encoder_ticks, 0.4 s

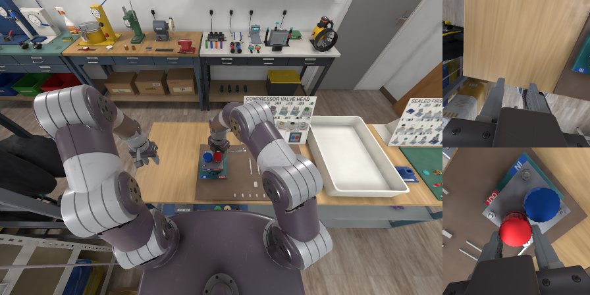R joints -26 39 28 75 0 38 -117, 466 13 154, -1 0 -100, 60 80 -1, 49. L joints 22 15 31 103 1 29 -21, 387 320 216, 2 0 -100, 4 -100 0, 37. Torso joints 856. Base. Head 0 55. Camera 15 2 861, 57 0 -82, 0 -100 0
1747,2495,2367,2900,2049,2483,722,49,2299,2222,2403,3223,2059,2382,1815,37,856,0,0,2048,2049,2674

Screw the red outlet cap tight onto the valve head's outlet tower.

1749,2496,2370,2902,2052,2479,837,40,2298,2223,2403,3222,2059,2382,1815,37,856,0,0,2048,2048,2674
